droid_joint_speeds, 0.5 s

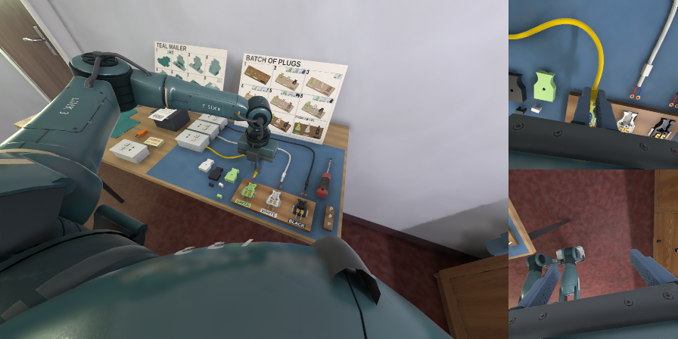R joints -6 111 11 126 110 -82 37, 329 -350 201, 0 0 -100, 0 -100 0, 110. L joints 95 40 -109 102 -89 73 -118, 454 169 54, 0 0 -100, 1 -100 0, 10. Torso joints 356. Base. Head 23 49. Camera 101 30 481, 61 26 -75, 39 -92 0

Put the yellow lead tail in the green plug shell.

[0.00, 0.00, 0.00, 0.00, 0.00, 0.00, 0.00, 0.00, -0.01, 0.05, -0.08, 0.16, -0.08, -0.08, 0.13, 1.00, 0.001, 0.000, 0.000, 0.000, 0.00, 0.00]
